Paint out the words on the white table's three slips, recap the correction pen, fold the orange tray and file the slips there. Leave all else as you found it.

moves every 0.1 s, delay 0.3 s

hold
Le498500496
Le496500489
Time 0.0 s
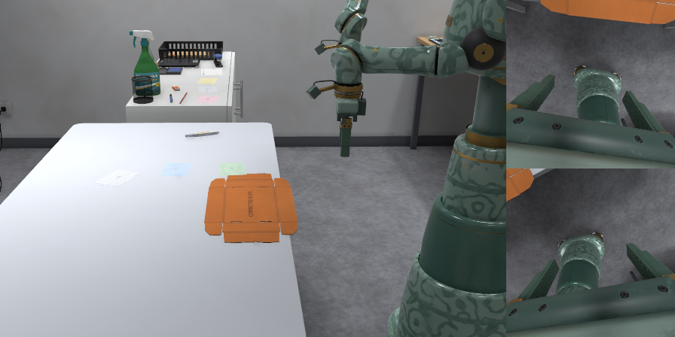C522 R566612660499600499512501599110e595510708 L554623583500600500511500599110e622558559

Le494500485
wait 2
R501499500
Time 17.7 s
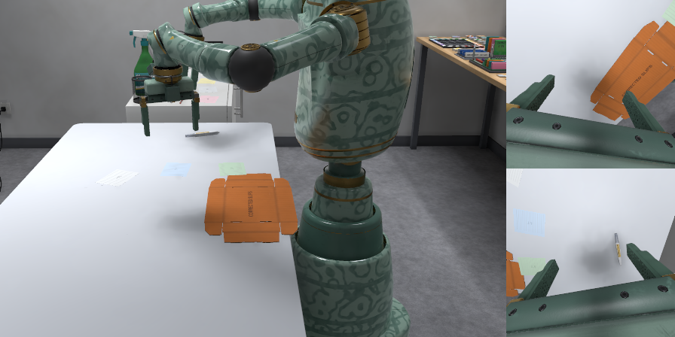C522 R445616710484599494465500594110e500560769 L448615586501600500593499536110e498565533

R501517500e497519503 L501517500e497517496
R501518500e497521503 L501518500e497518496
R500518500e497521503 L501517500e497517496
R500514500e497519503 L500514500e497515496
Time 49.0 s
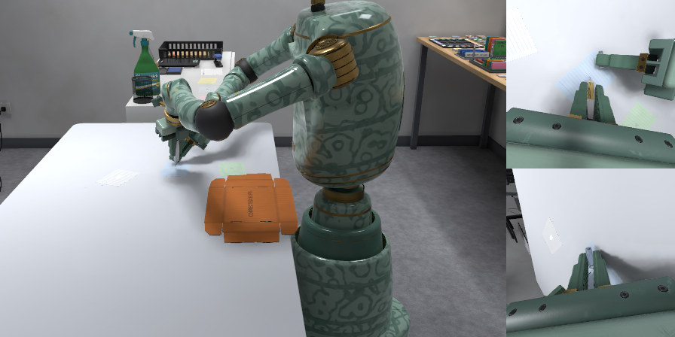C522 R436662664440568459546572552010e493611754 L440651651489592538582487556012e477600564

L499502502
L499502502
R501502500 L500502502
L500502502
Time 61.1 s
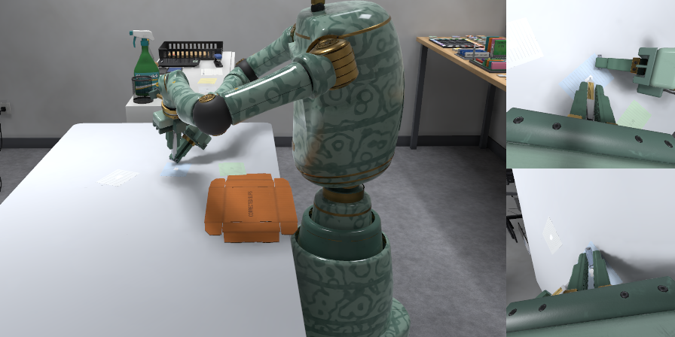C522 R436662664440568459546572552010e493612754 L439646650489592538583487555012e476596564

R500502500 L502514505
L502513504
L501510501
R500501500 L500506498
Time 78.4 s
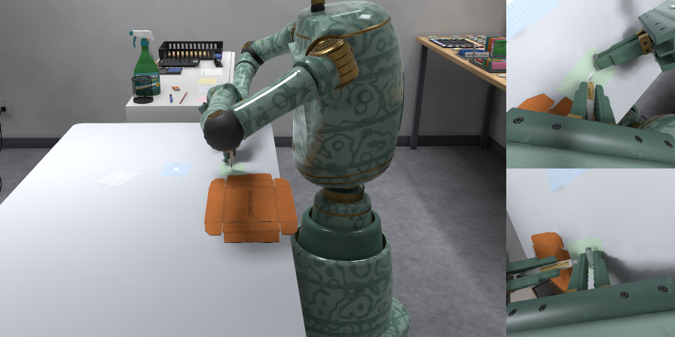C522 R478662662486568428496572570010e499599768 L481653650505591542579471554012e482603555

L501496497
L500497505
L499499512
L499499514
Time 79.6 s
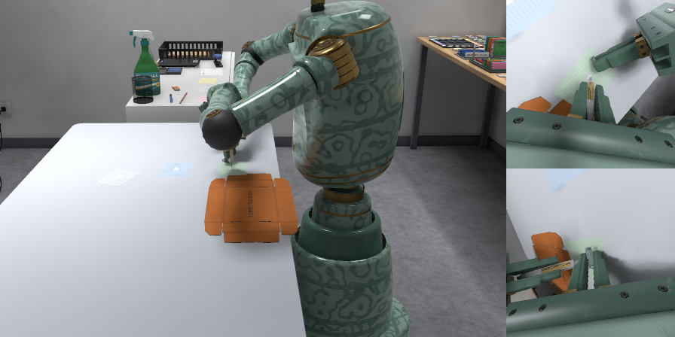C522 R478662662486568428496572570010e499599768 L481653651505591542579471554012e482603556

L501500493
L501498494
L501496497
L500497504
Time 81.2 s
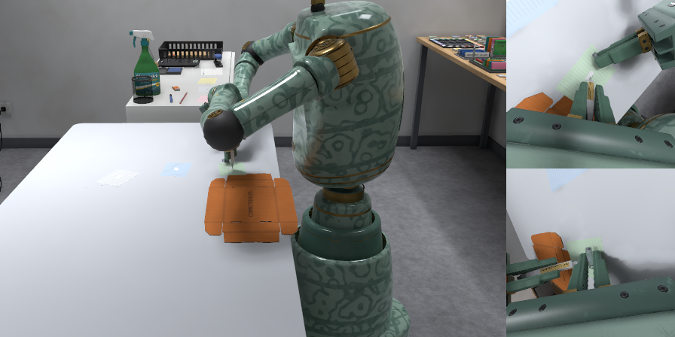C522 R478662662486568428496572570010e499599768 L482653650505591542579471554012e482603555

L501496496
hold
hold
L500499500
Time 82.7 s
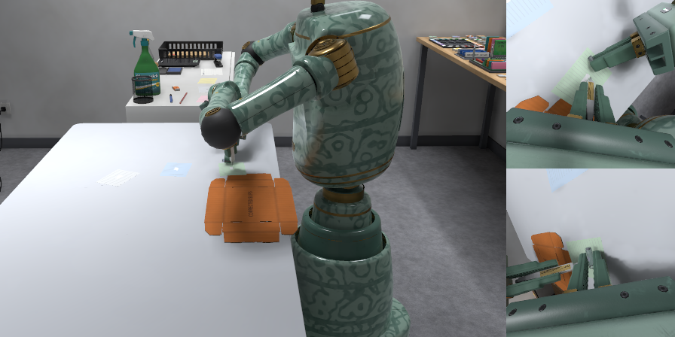C522 R478662662486568428496572570010e499599768 L482652653505591541579471554012e481602557

L502500491
L502500492
L501500492
L501500492
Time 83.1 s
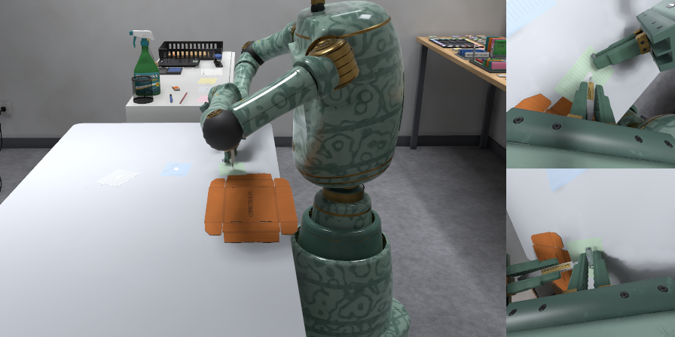C522 R478662662486568428496572570010e499599768 L482653650505591542579471554012e482603555

L501498494
L501496497
L500496505
L499498512e495504512
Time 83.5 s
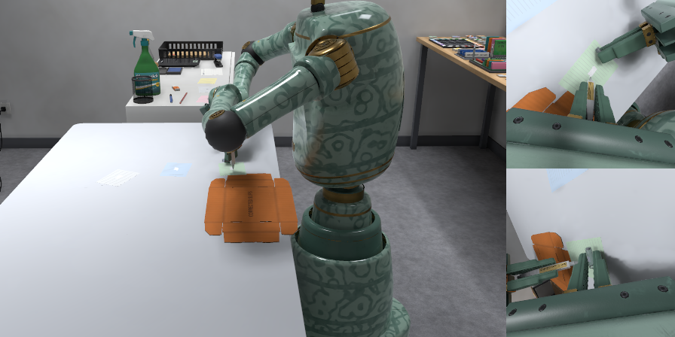C522 R478662662486568428496572570010e499599768 L482653647505591542579471554012e483602552

L499500516
L499501515
L500502507
L500503499
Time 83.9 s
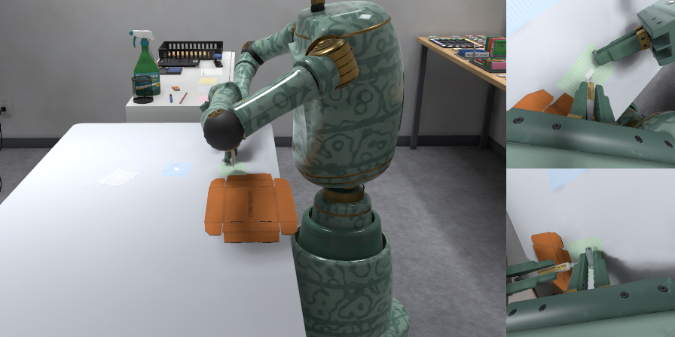C522 R478662662486568428496572570010e499599768 L482652651505591541579471554012e482603556

L501502496
L501500494
L501500493
L501500494
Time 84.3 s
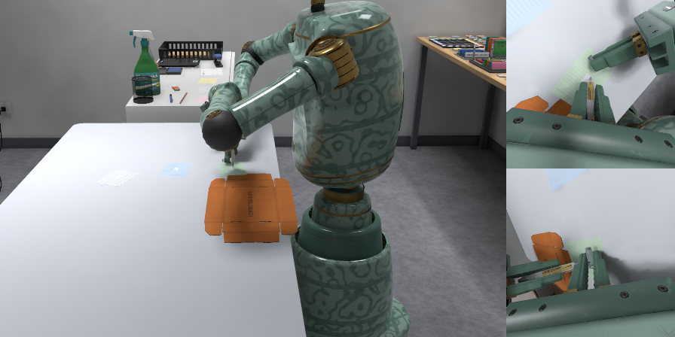C522 R478662662486569428496572570010e499599768 L482653652505591542579471554012e482604557

L501498495
L501495497
L498489499
L496485501
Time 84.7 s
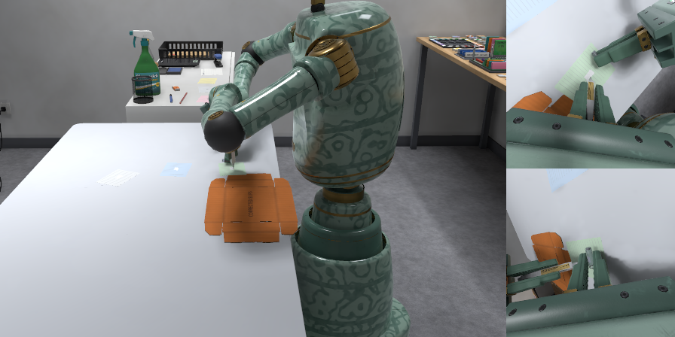C522 R478662662486568428496572570010e499599768 L482653649505591542579471554012e483603554

L497485501
L498488501
L498493501
hold
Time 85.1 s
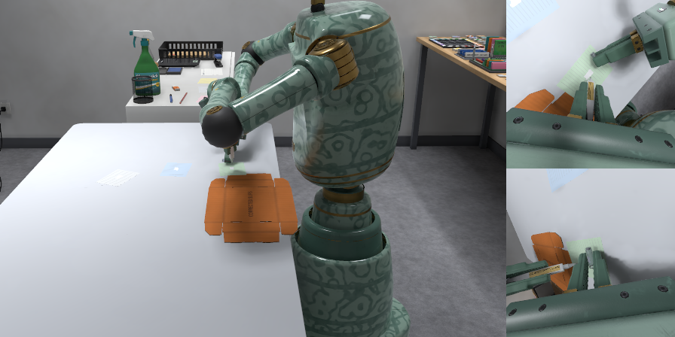C522 R478662662486568428496572569010e499599768 L481648649505591542579471554012e481600554

L500499500
hold
L500501500
L499506499
L498512499
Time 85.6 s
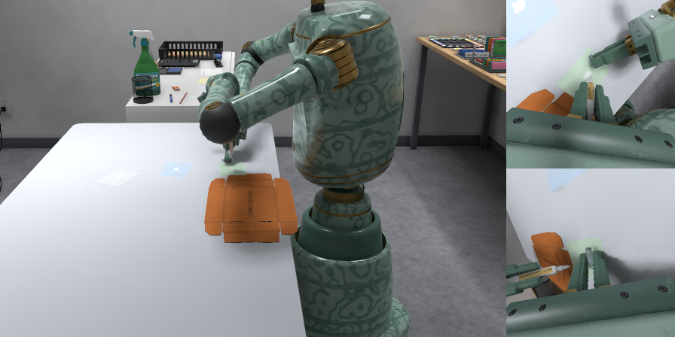C522 R478662662486568428496572570010e499599768 L481646650505591542579471554012e480598555

L498514499
L498514499
L500510498
L501506497
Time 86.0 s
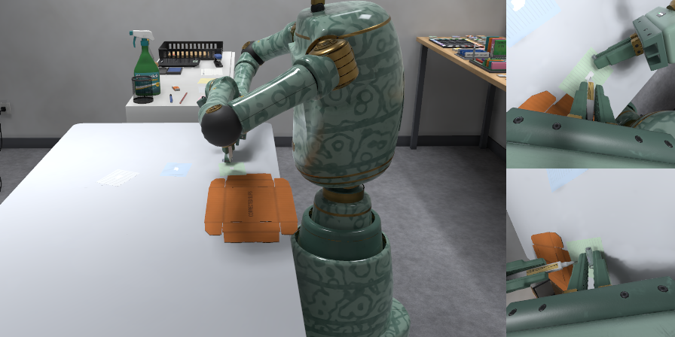C522 R478662662486568428496572570010e499599768 L480649649505591541579471554012e481600554

L502503495
L502500494
L502498495
L502496498
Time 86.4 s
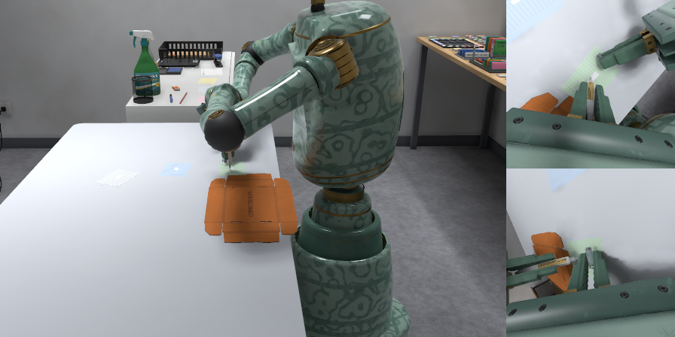C522 R478662662486568428496572570010e499599768 L480653648505591542579471554012e483603553

L500496504
L499499509
L499502506
L500503500
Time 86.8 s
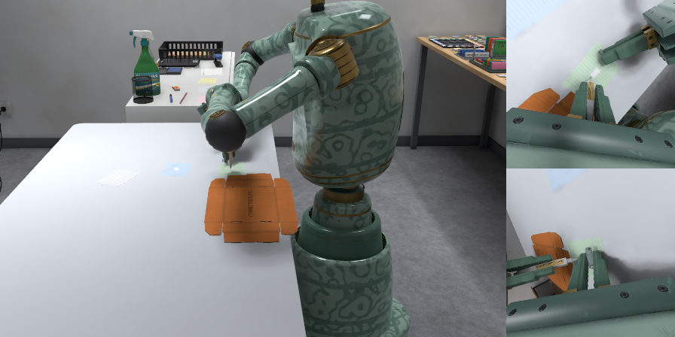C522 R478662662486569429496572570010e499599768 L480652647505591542579471554012e483602552

L502502496
L503500494
L502498495
L501496497
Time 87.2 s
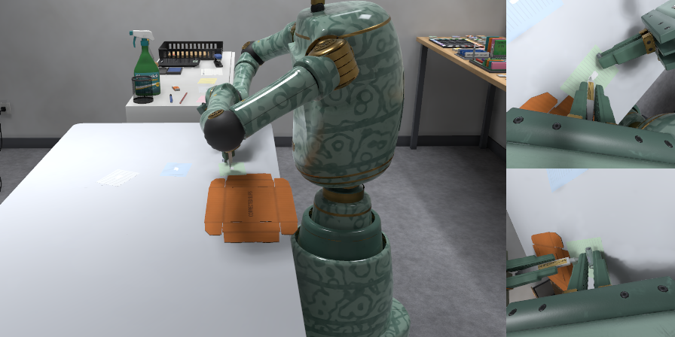C522 R478662662486569428496572570010e499599768 L480653648505591542579471554012e483603553

L500497504
L499499509
L499502506
L500503500
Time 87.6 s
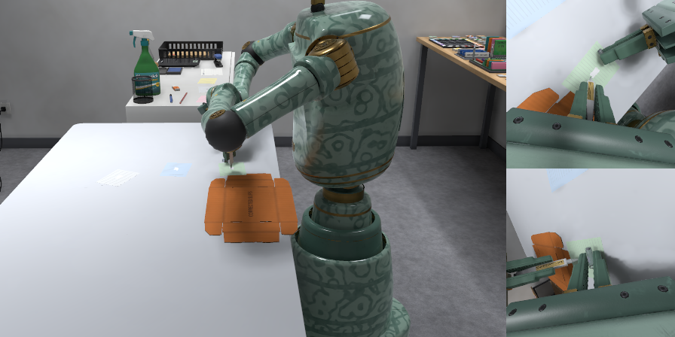C522 R478662662486569429496572570010e499599768 L481652647505591542579471554012e483602553

L501503497
L502501497
L502500497
L502500497
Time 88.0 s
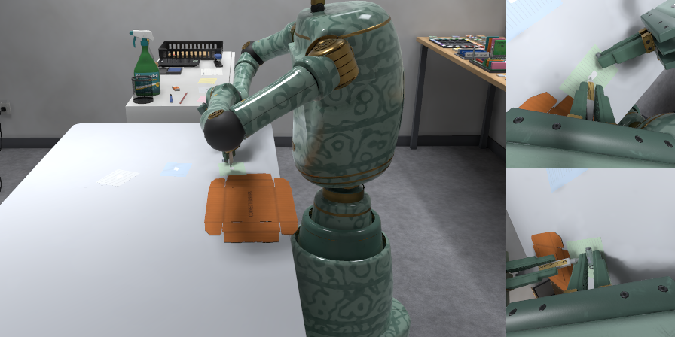C522 R478662662486569428496572570010e499599768 L481653648505591542579471554012e483603553

L501498497
L501496498
L500496504
L499499509
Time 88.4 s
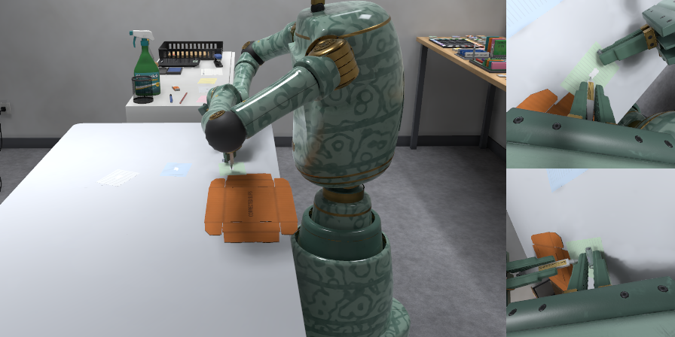C522 R478662662486568428496572570010e499599768 L481653647505591542579471554012e483603552

L499502506
L500503500
L501503497
L502501497
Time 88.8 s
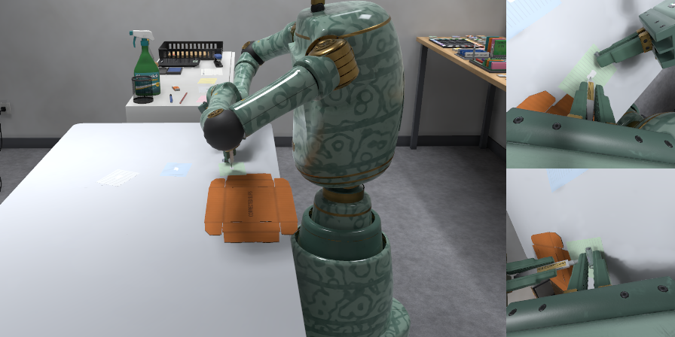C522 R478662662486568428496572569010e499599768 L481653649505591541579471554012e482603554

L502500496
L502500496
L501498497
L501496498
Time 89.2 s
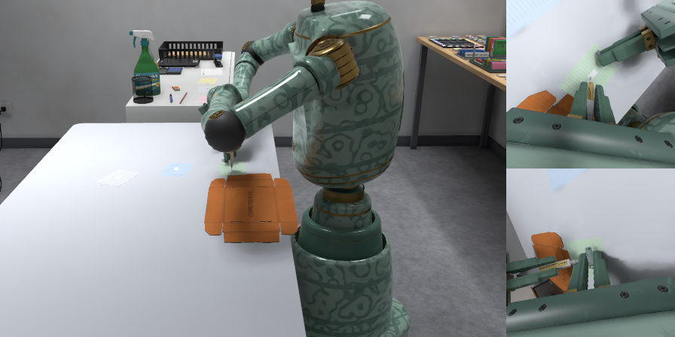C522 R478662662486568428496572570010e499599768 L481653648505591542579471554012e483603553

L500496503
L499499507
L500502504
L501504499
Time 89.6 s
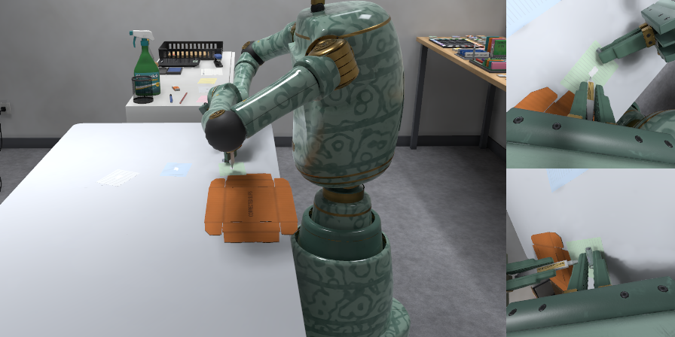C522 R478662662486568428496572570010e499599768 L482652647505591542579471554012e483602552

L502502496
L502500495
L502498495
L502496496
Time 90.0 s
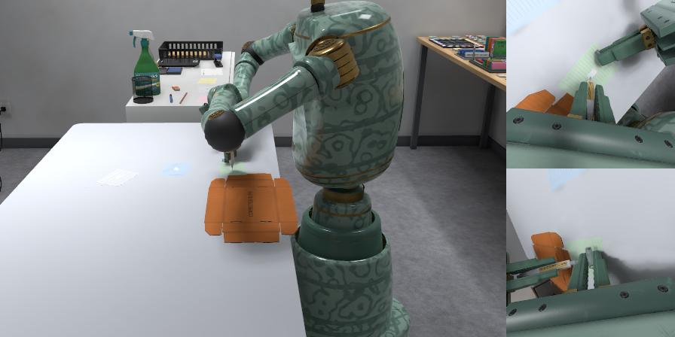C522 R478662662486569428496572570010e499599768 L482653648505591542579471554012e483603553

L501496498
hold
hold
hold
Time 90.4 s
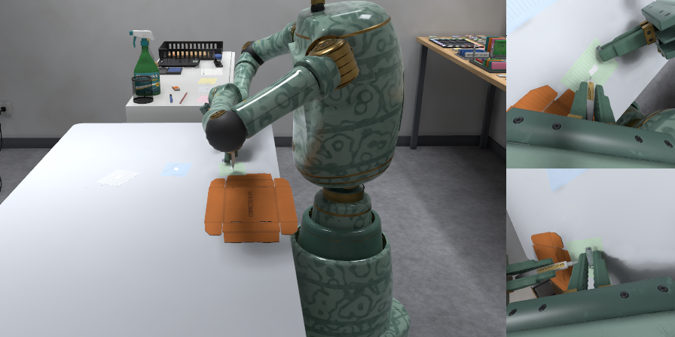C522 R478662662486568428496572570010e499599768 L482652646505591542579471554012e484602551

L499500506
L498501510
L499502507
L501503500
L503502495
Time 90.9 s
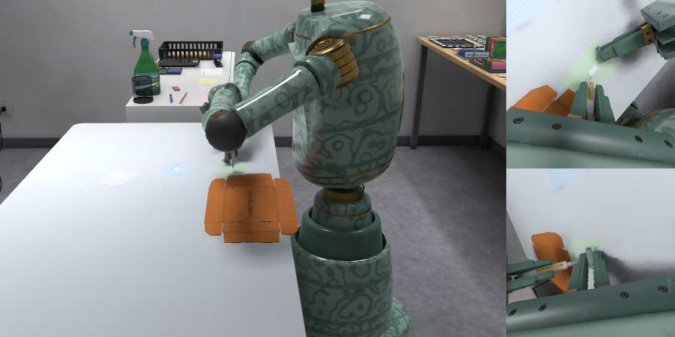C522 R478662662486569429496572570010e499599768 L482652648505591542579471554012e483602553

L503501494
L502498495
L501495497
L498489502
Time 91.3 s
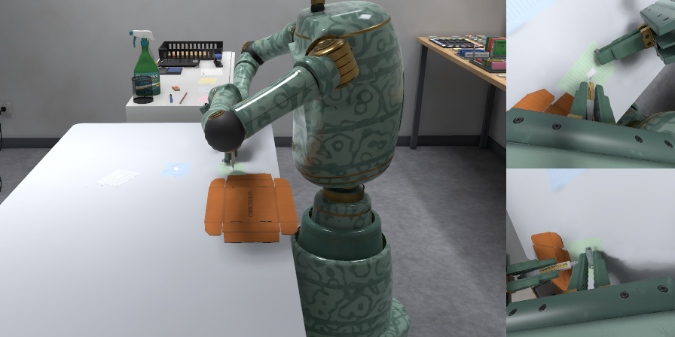C522 R478662662486568428496572570010e499599768 L482653648505591542579471554012e483603553

L496485506
L495485508
L496487507
L498492504
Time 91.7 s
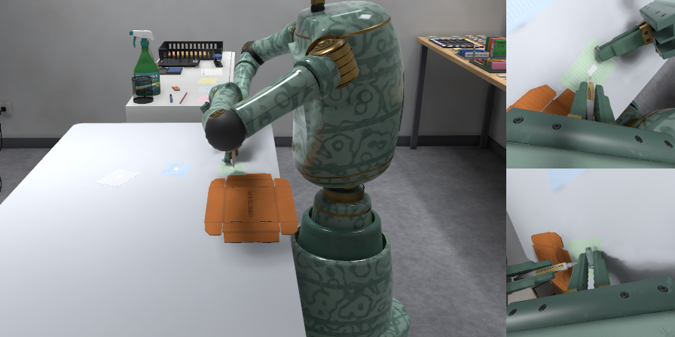C522 R478662662486569429496572570010e499599768 L482650647505591542579471554012e482600553

hold
hold
L499506499
L498512499
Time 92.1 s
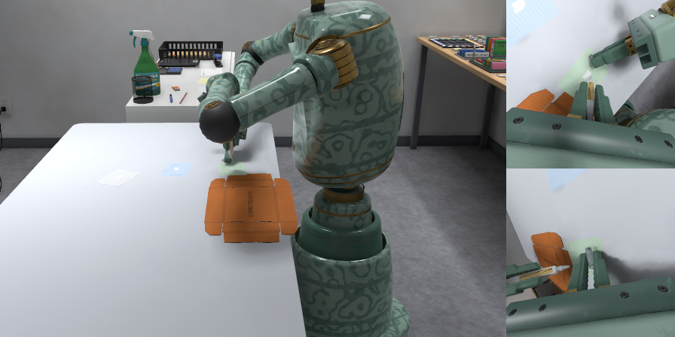C522 R478662662486568428496572569010e499599768 L481646650505591541579471554012e480598555

L498515499
L499514499
L499510498
L500506497
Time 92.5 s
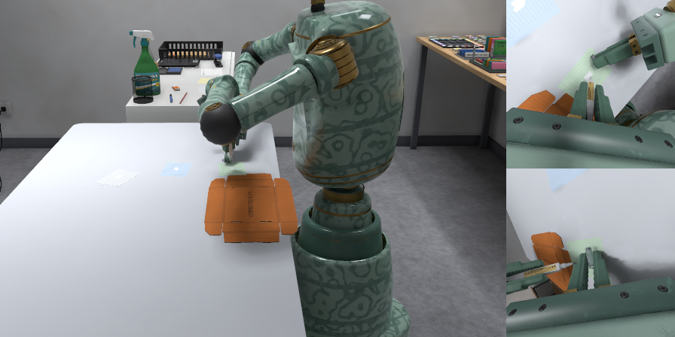C522 R478662662486568428496572570010e499599768 L480649649505591542579471554012e481601554

L501503497
L501501497
L501500496
L501500496
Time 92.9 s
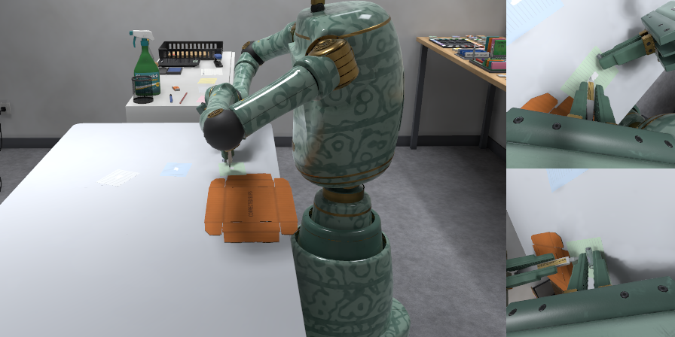C522 R478662662486568428496572570010e499599768 L480653648505591542579471554012e483602553

L501498496
L501496498
L500496504
L500499510
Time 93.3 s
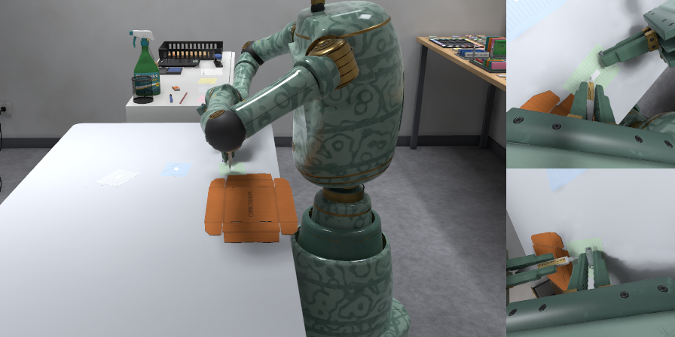C522 R478662662486568428496572570010e499599768 L480653647505591542579471554012e483602552

L500502507
L500503500
L501502497
L501501496
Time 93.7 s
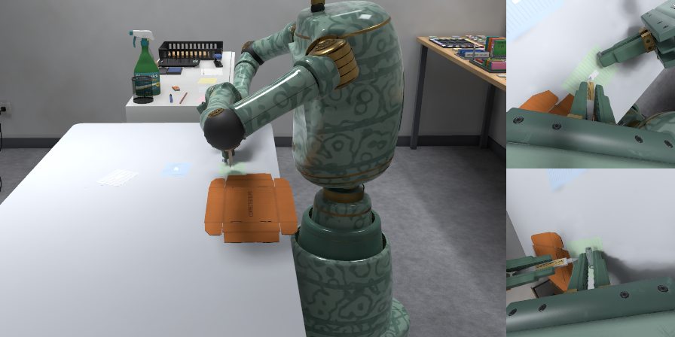C522 R478662662486569428496572570010e499599768 L480652648505591541579471554012e482602554

L501500496
L501500496
L501498496
L501496498
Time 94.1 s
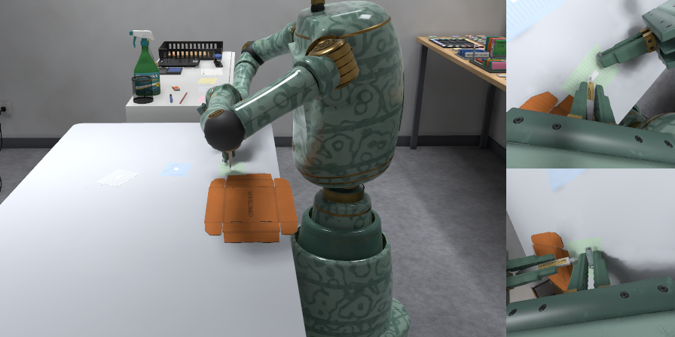C522 R478662662486569428496572570010e499599768 L480653648505591542579471554012e483602553

L500496505
L500499510
L500502506
L500504500
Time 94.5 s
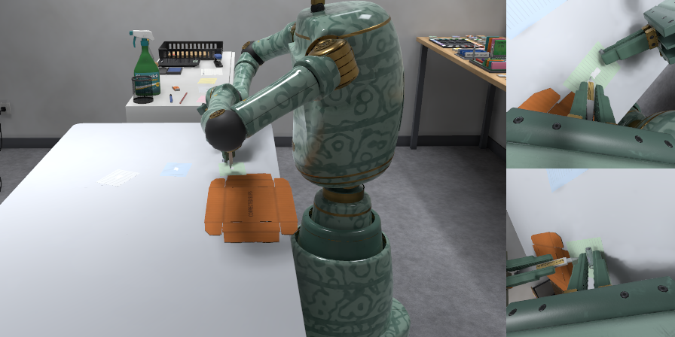C522 R478662662486569428496572570010e499599768 L480652647505591542579471554012e483602552

L501503497
L501501496
L501500496
L501500496
